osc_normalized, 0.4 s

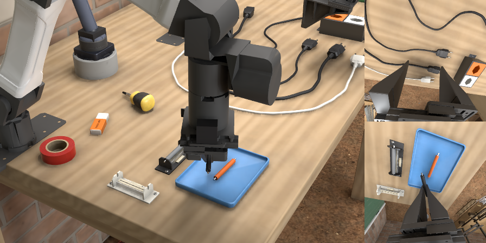R 428 -221 59, 1 -3 -100, 89 46 -1, 7. L 398 296 104, -11 1 -99, -2 100 1, 75. Camera 757 -800 558, -46 70 -55, 85 53 -2

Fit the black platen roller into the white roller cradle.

[-0.151, -0.120, 0.025, -0.023, -0.020, 0.447, 1.00, 0.000, 0.000, 0.000, 0.000, 0.000, 0.000, -1.00]
